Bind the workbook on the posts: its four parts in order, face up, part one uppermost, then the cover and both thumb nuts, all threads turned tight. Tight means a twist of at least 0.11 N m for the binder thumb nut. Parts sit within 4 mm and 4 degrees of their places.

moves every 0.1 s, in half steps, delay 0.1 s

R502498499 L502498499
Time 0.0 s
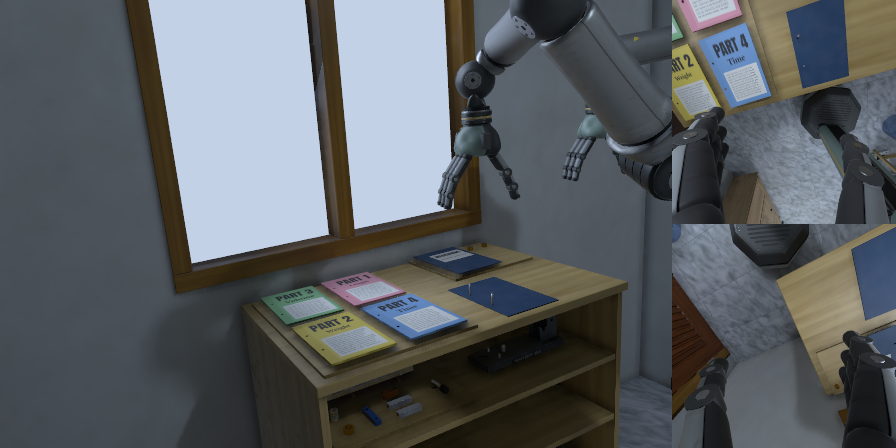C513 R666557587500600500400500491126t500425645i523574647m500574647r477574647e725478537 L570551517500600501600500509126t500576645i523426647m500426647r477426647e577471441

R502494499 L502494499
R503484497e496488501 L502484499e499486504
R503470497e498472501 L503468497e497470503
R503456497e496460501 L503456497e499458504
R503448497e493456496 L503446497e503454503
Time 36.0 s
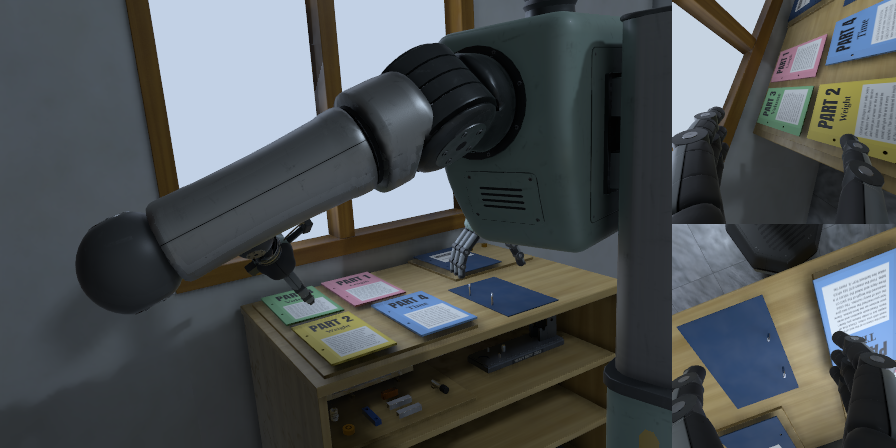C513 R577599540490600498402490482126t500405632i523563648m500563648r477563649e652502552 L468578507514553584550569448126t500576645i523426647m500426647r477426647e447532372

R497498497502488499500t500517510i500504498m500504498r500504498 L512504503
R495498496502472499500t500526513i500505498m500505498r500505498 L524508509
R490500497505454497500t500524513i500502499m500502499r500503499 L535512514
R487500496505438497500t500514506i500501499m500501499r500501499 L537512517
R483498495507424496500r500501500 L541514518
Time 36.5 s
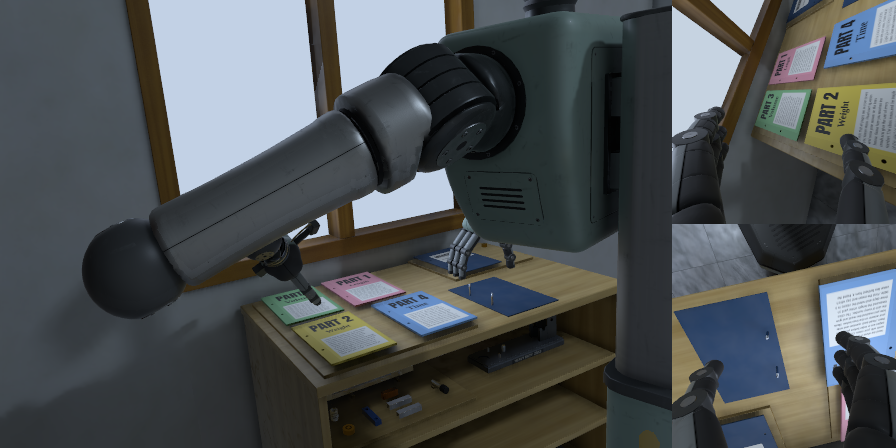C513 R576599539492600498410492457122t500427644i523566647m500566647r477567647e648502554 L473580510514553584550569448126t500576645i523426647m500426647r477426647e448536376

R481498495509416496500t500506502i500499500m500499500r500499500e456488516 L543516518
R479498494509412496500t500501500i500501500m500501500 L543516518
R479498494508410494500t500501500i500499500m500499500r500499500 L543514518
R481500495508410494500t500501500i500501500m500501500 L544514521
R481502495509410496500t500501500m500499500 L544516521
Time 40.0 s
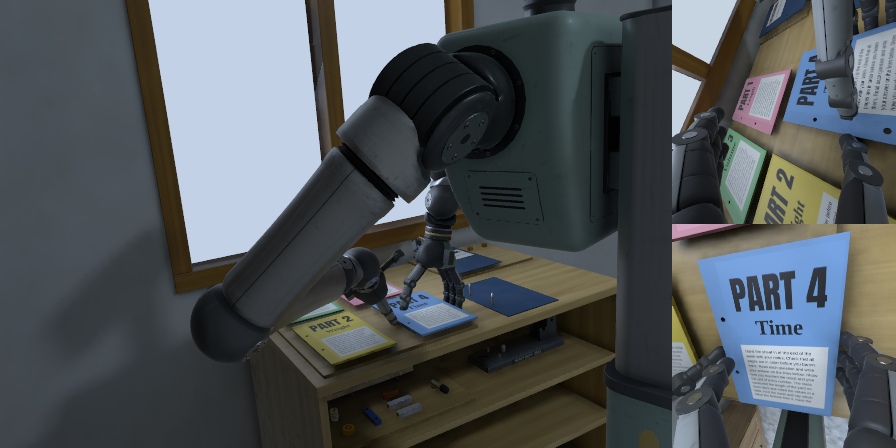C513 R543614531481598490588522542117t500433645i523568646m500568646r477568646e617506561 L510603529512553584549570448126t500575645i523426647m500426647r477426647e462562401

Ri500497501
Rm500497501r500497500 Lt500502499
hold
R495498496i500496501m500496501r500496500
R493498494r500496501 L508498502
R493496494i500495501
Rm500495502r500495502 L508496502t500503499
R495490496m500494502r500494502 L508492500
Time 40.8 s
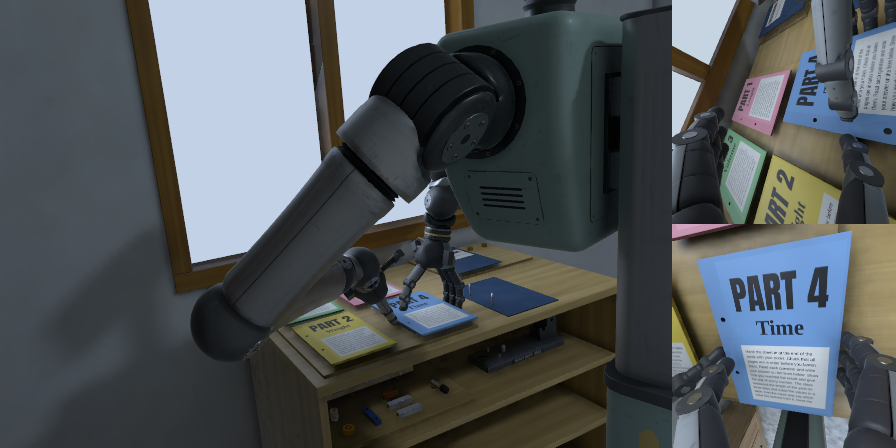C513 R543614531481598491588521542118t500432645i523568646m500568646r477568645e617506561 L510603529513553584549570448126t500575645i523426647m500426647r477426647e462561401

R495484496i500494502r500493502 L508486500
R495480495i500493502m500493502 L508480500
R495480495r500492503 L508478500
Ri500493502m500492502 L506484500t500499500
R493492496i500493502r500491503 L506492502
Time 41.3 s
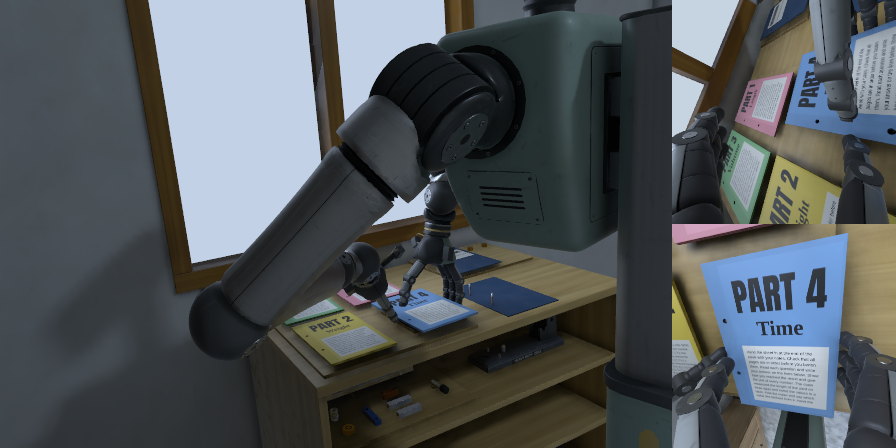C513 R543611531481598491588521542118t500432645i523568646m500568646r477568646e618504561 L511600529512553584548571448126t500578644i523426647m500426647r477426647e461561401

Ri500493502m500492502r500491502 Lt500498501
hold
R495496495i500493502m500492502 L510494501
R501486498r500491502 L516486502t500498501
R508476502 L523474507
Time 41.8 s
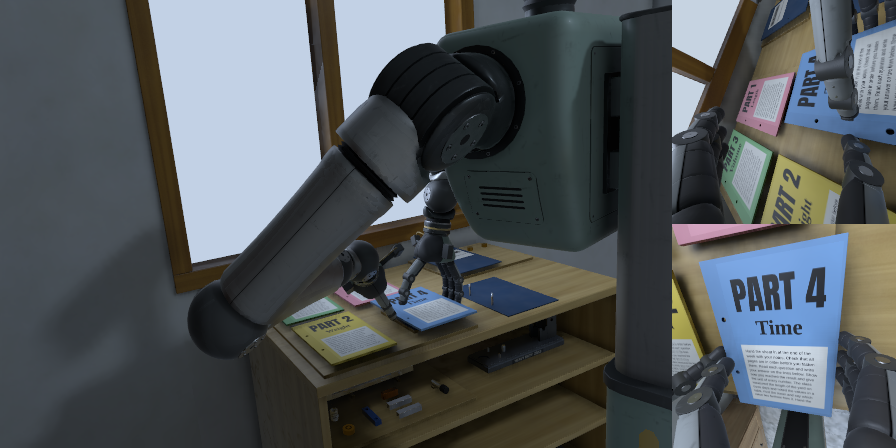C513 R543611531481598490588521542117t500432645i523567647m500567647r477567647e618504561 L510600529512553584548571448126t500577645i523426647m500426647r477426647e461560402

R523468509i500493501 L539466515
R539468515i500493501m500492501 L555466524
R557476525r500492501 L572474531e527518558
R570488532499502504500e587490481 L587484537503500497500t500498501
R576496534r500492501e593500474 L592492541
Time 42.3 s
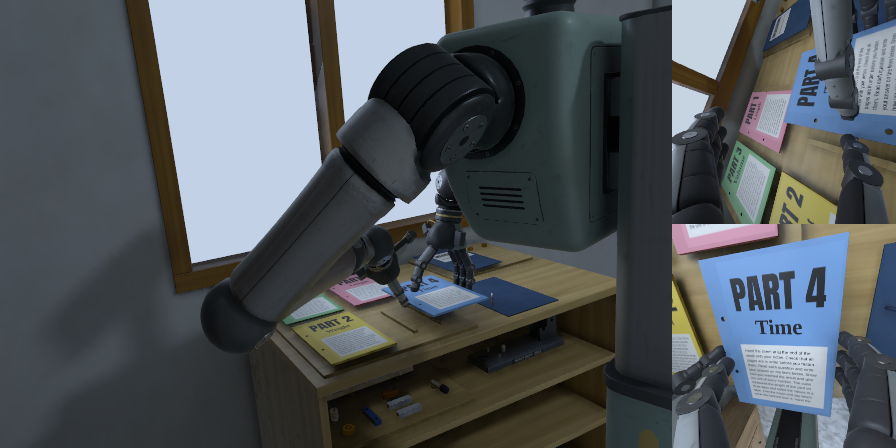C513 R553605535481598491588521542116t500432645i523566647m500566646r477566647e631501559 L520594533512553584548571448126t500576645i523426647m500426647r477426647e464562409

R577496535e592504468 L594492541
R577496535 L593494539
R576496534m500493502 L591494537
R576496532r500493502 L591494537501498496500e560514565
R576496532501502502500 L593494539e562506568
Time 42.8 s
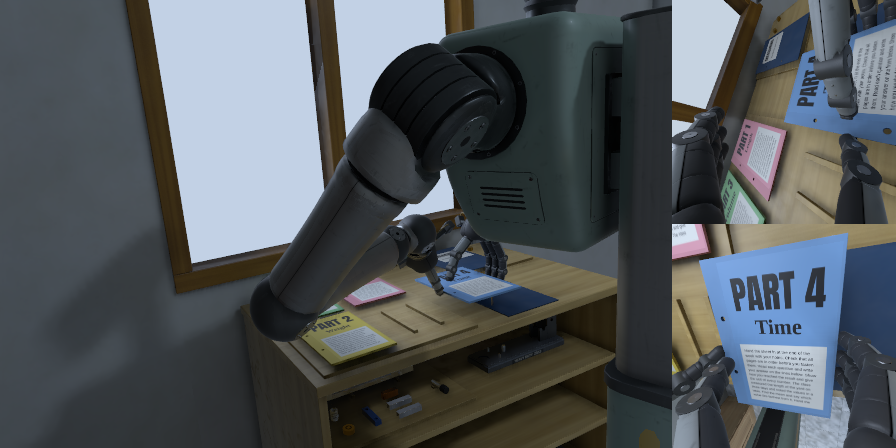C513 R577605546480597490588522541115t500432645i523566646m500566646r477566646e660503547 L544594545513554583547571447126t500575645i523426647m500426647r477426647e480568430

R577498535 L593494539t500500499e565502564
R577498535 L593494539504498495500e568500561
R576498534m500493502 L591492538e568496559
R572496531 L587492537t500501500e570494555
R565496527499500502500 L578492533e565492548
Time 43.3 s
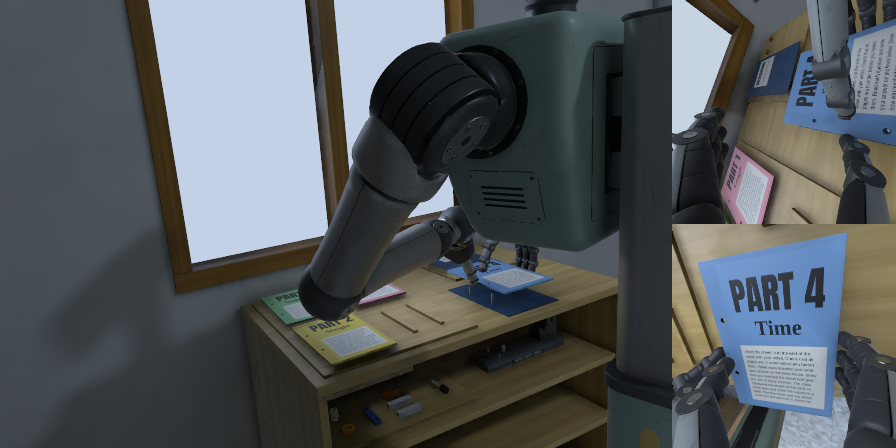C513 R597605556479597491589523540116t500432645i523566646m500566647r477566646e674506536 L564594554513554583546571447126t500575645i523426647m500426647r477426647e493568442

R555496524 L569492528503500497500e557492539
R537496515 L551492519e544492529
R523496509 L536494512e532494520
R508496502i500494502 L521494506
hold
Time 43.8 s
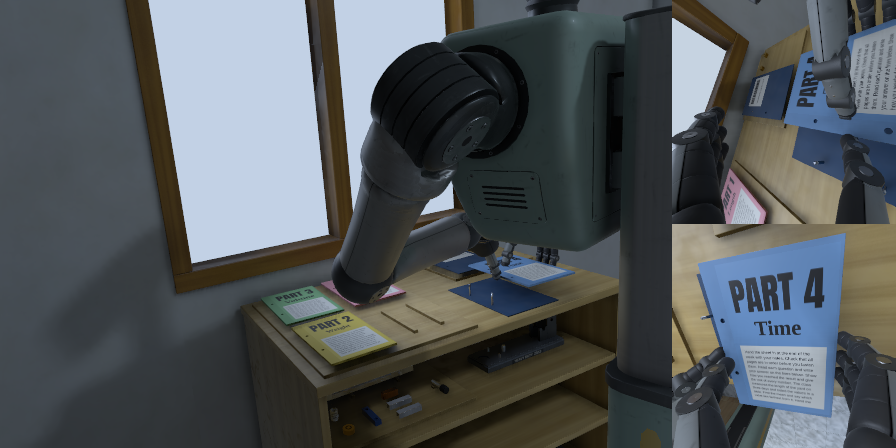C513 R611605562479597491589523540115t500433645i523565647m500566647r477566646e682508528 L578594561513554583546571447126t500576645i523426647m500426647r477426647e505566451

hold
R484498491r500492502 L497496495
R473500484 L487498488
R459500478 L474498482504498495500
R449500473501500502500i500495501 L462500479
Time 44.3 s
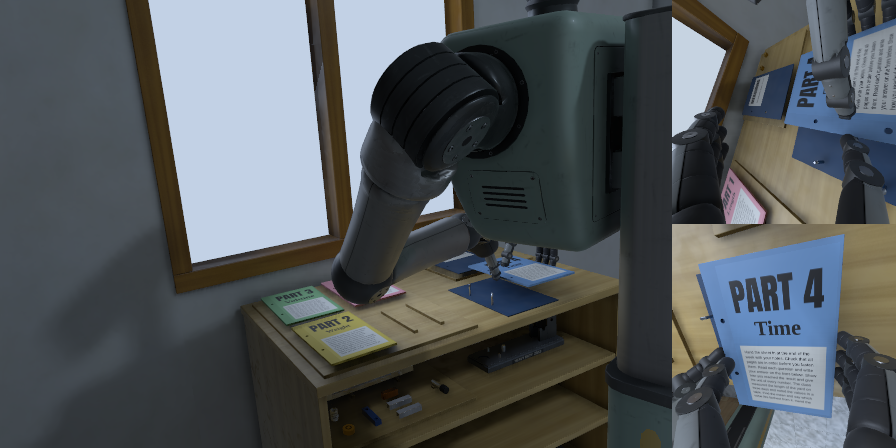C513 R610605561479597491589523540115t500433645i523565647m500566647r477566647e681508529 L577594560513554583546571447126t500576645i523426647m500426647r477426647e503567450

R444502471 L457502477e462504474
R444504470501500502500 L459502476504498495500e462502474
R457508477m500494501 L472504482e473502480
R470510483 L485508487504498495500
R482510489 L497508495
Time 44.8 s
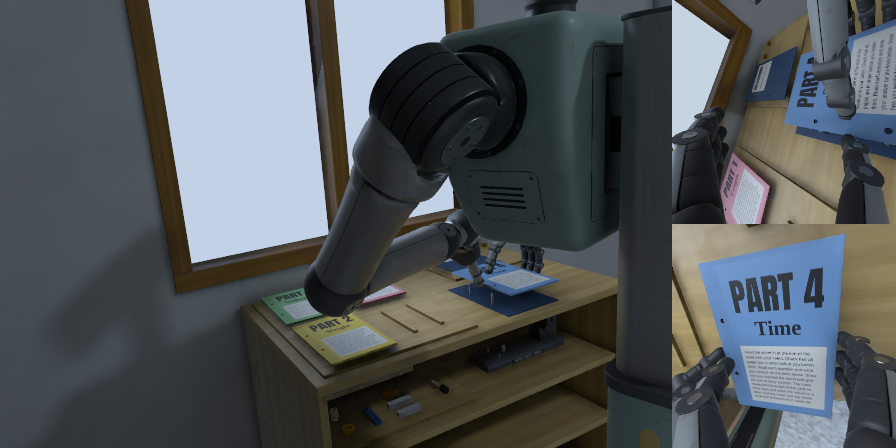C513 R598607556479598492589522540115t500432645i523566647m500566647r477566647e675506536 L565596555514553584546572447126t500576645i523426647m500426647r477426647e493568443

R491510493 L504508499
R493508494 L508506500
R493506494i500495500 L507506498
hold
Rr500492503
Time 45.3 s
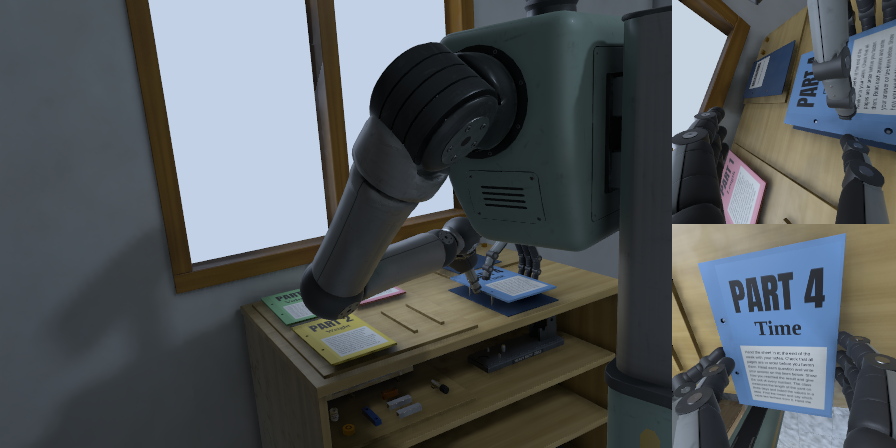C513 R597611555479597492589522540116t500432645i523566647m500566647r477566647e673506537 L564599554514553584546572448126t500576645i523426647m500426647r477426647e492568442

R493498496i500496501
hold
Rr500492502
R493496494
R493498494500500500500 L508498500
R495502495498500499500r500491501 L508504502500498494500
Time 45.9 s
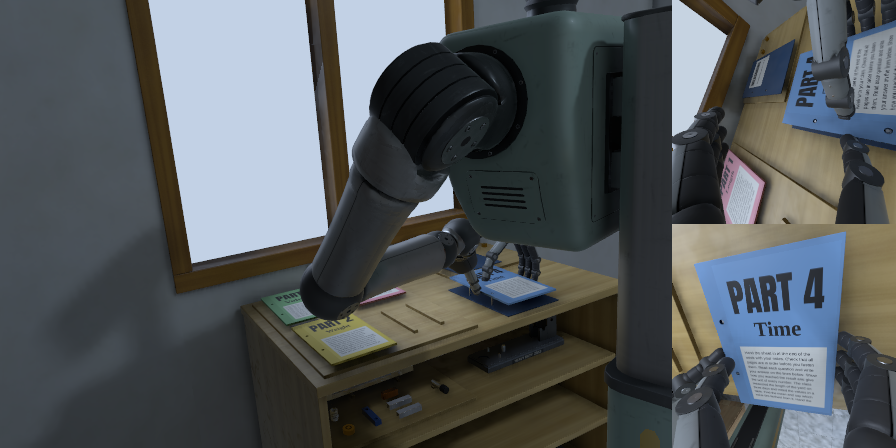C513 R597611555479598492589522540116t500433645i523566646m500566646r477566647e673506538 L564600554514552584546572448126t500576645i523426647m500426647r477426647e492568441

R495504496496500501500i500496502 L508504502498498493500
R493502496498500501500
R491500495 L506496500
L506498500
R493500496 L506500500
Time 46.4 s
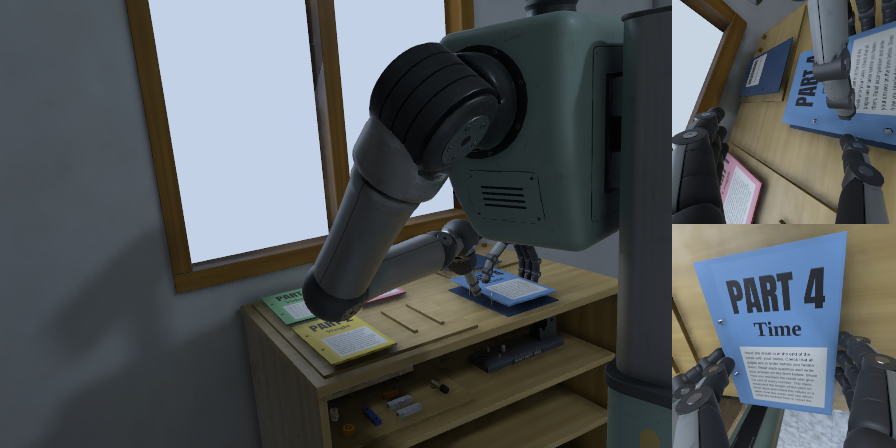C513 R597612555480598491589522540116t500433645i523566647m500566646r477566647e671506539 L564601554514554583547570446126t500576645i523426647m500426647r477426647e493569441

hold
R493498494m500494502 L509496498
hold
hold
hold
R493502496i500495501 L508500500
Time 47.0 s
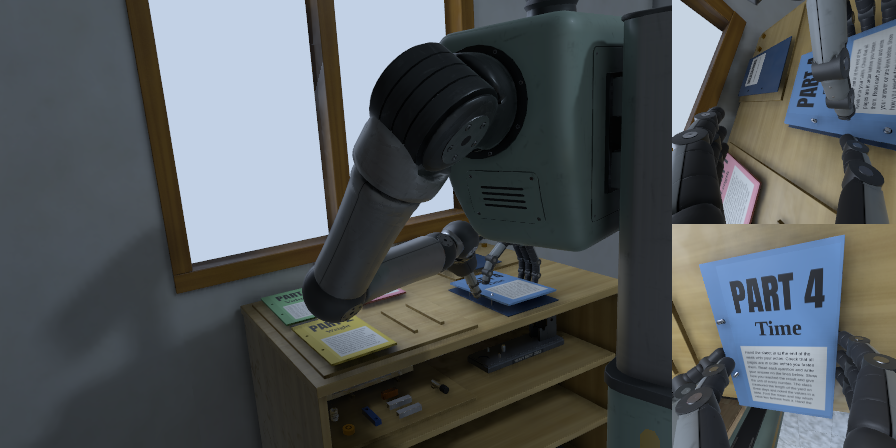C513 R597613555481598491589522540116t500433645i523566647m500566647r477566646e671506539 L564602554514554583547570446126t500576645i523426647m500426647r477426647e493569441

R493508496 L508506500
R493510496 L508508500
R495508495 L506506500
R499504496i500495500m500493501 L505502497
R502498499r500491502 L501498496
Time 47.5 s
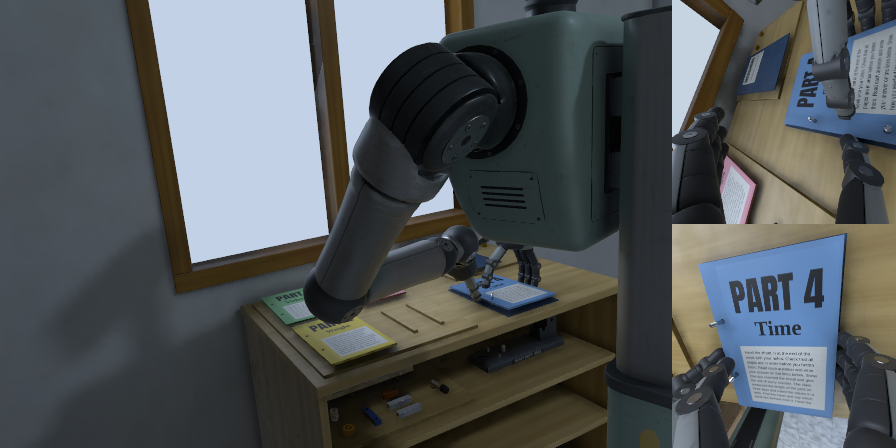C513 R597616555480598491589522540115t500433645i523565647m500565647r477565647e670506540 L564605554514554583547570446126t500576645i523426647m500426647r477426647e493569441

R504496499 L497496495
R504498499i500498500m500496501 L495496495
R504496499i500501500m500498501 L495494495
R504494499i500504500m500500501r500498501 L497492495
R502494499m500504499r500499500 L497494497
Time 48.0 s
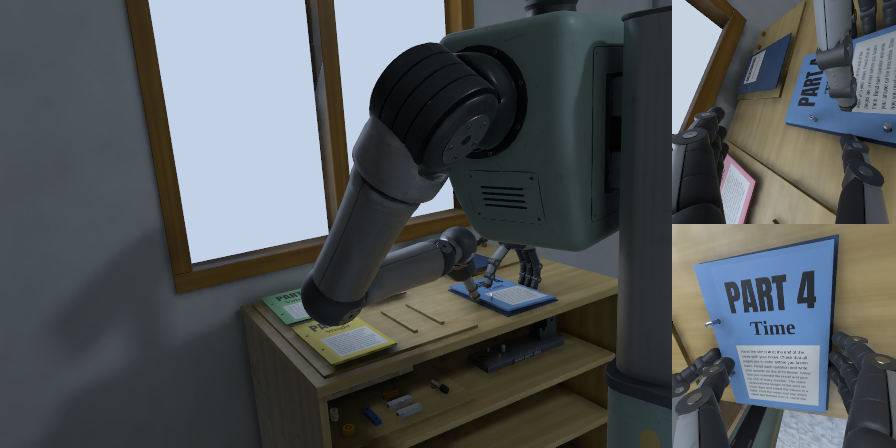C513 R598615556480597490589523540111t500432645i523563647m500561648r477559648e672506539 L563604554515553584548570447126t500576645i523426647m500426647r477426647e492570439

Rm500505499r500505499
Rr500506499
R501498498r500506499
hold
Rr500502499
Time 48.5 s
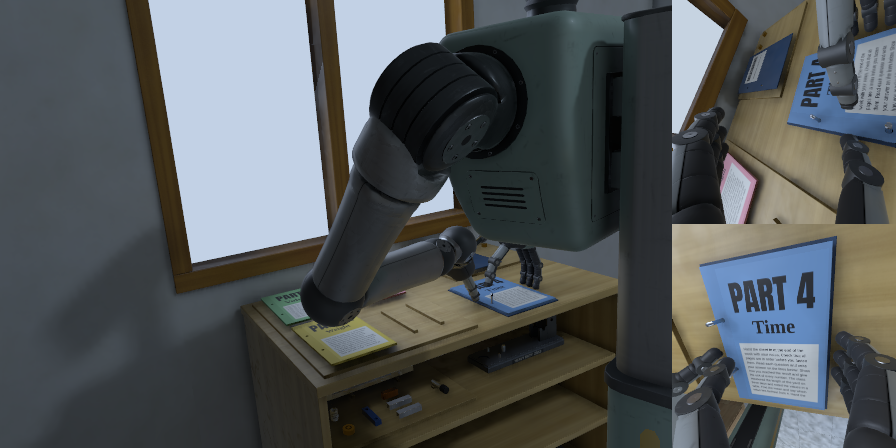C513 R598615556480597490589523540115t500433645i523566647m500565647r477565647e672506539 L562604554515553584549570447126t500576645i523426647m500426647r477426647e492570439

hold
R499498496
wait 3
R499480498 L501480496e496494507
R496462499 L497462497e491492508
R478448498 L477448500e484492499
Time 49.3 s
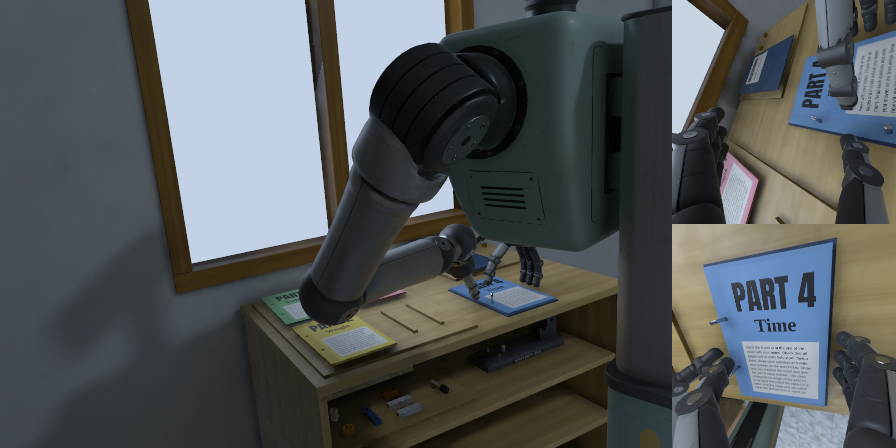C513 R598611556480597491589523540115t500432645i523566647m500565647r477566647e673506537 L562600554515553584549570447126t500576645i523426647m500426647r477426647e491569440

R452446499 L452448501e474492488
R421464500 L420466502e462492474
R399488502 L399490502e454492466
R391500502 L391502502e450490463
R391502502 L391502502e452486465
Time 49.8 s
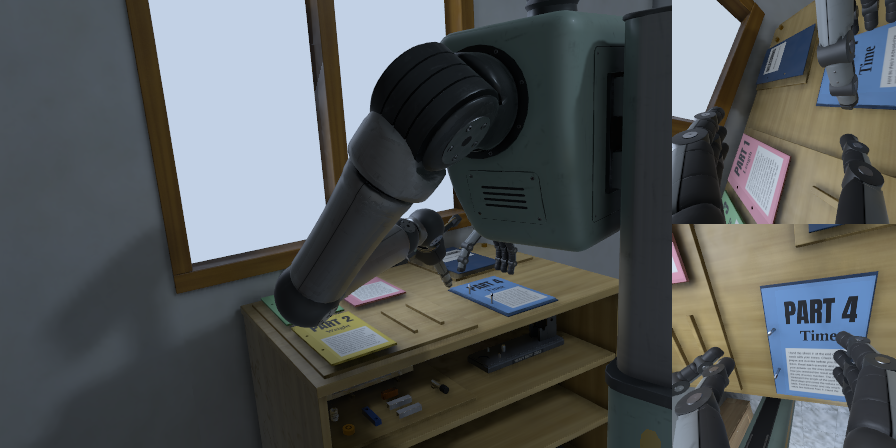C513 R580604557480598490589522540115t500432645i523566647m500565647r477566647e662503546 L544593554514553584549570447126t500576645i523426647m500426647r477426647e483567435

R394500501 L391502502e453482468
R394500501 L391502502e456478471
R392500500e395504532 L391502502e459476476
R391500502 L391502504
R394500501 L391502504501502498500
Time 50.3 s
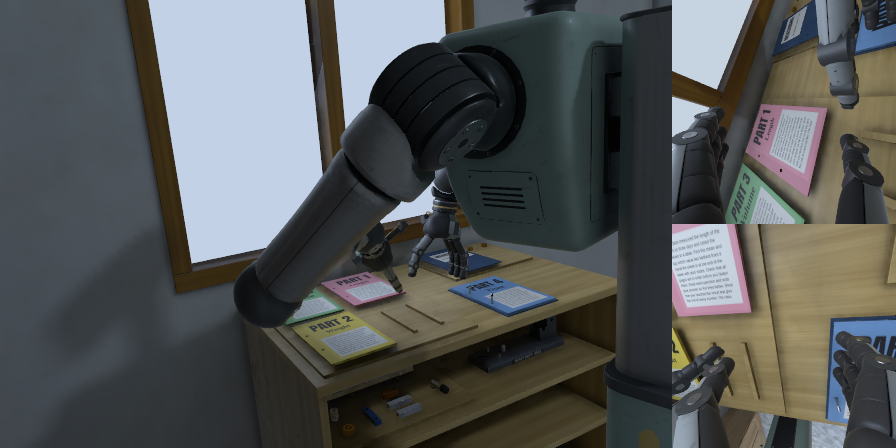C513 R550605558480598490589522540115t500432645i523566647m500565647r477566647e634501559 L514594556515553584548570447126t500576645i523426647m500426647r477426647e470562426

R393500503 L393500503
R391500502 L391500502500500500500
R394500501 L391502502
R394500501 L391502502e473468499
R393500503 L392502500
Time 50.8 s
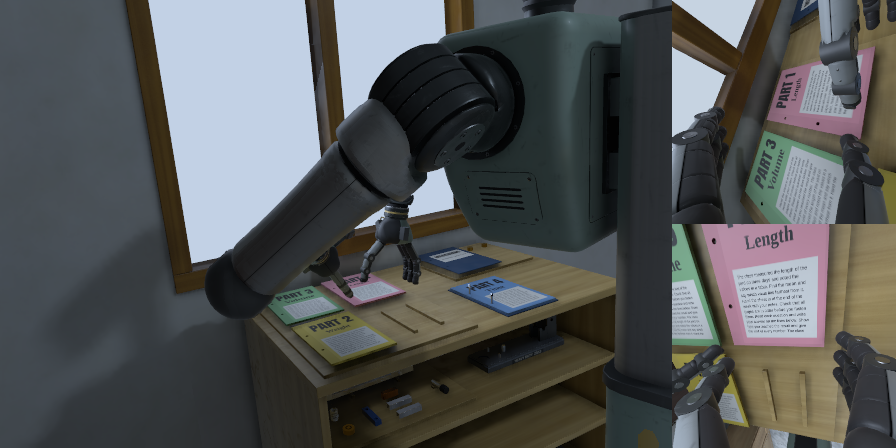C513 R521606559480598490589522540115t500432645i523566647m500565647r477566647e605503561 L484595557515553584548570447126t500576645i523426647m500426647r477426647e462556421

R393500503 L393500503
R396500501 L393502503
R396500501 L393500503500500500500
R395500503 L393500503
R403502504 L401502503
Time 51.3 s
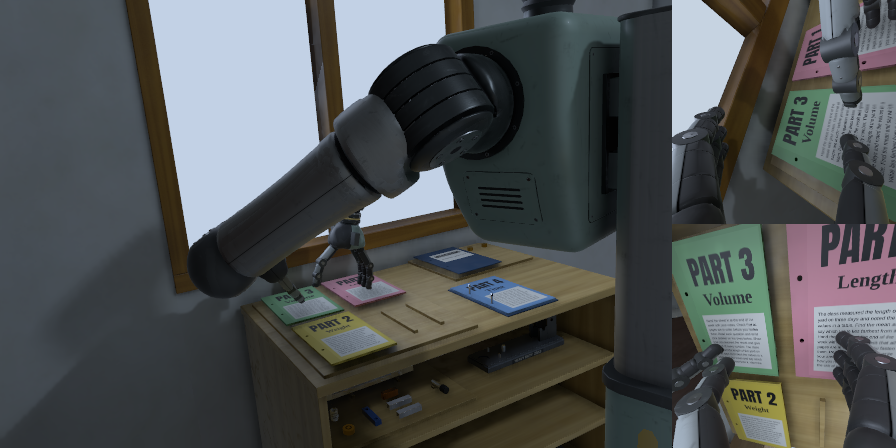C513 R491607561480598490589522540115t500432645i523566647m500565647r477566647e576506552 L455596558516553584548570447126t500576645i523426647m500426647r477426647e457548423

R414500502 L412500502
R439498501 L439498501500500500500
R463498500 L463498500
R485498502 L484498499
hold
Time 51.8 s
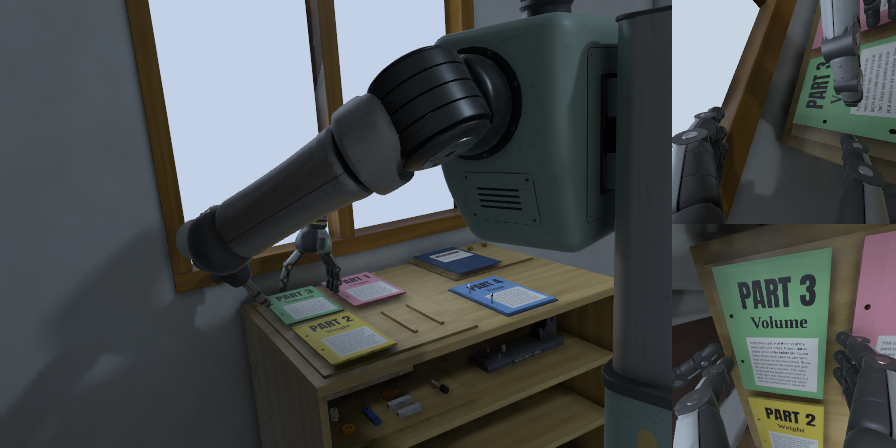C513 R472607561480598491589522540115t500432645i523566647m500565647r477566647e551511534 L436597559516552584548570447126t500576645i523426647m500426647r477426647e456541431

hold
hold
hold
hold
R507498498
R511496499 L507496498
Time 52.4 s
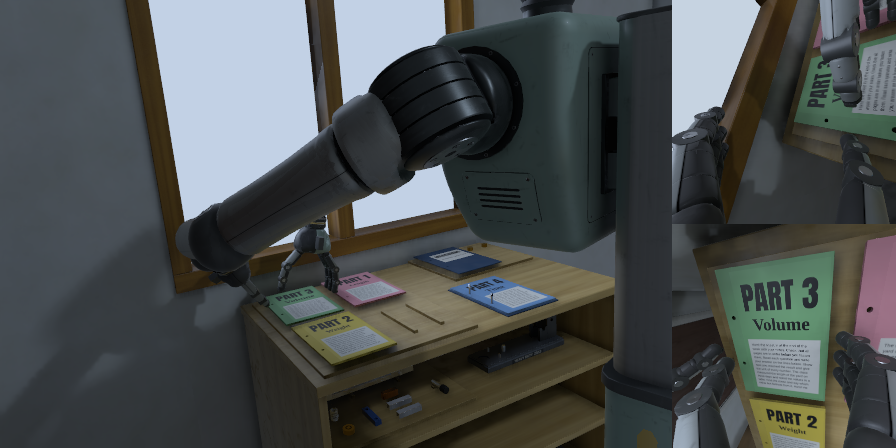C513 R472607562480598491589522540115t500432645i523566647m500565647r477566647e552511534 L436597559516553584548570447126t500576645i523426647m500426647r477426647e457541431

hold
R507498498 L504498499
hold
hold
R504514495 L505512495
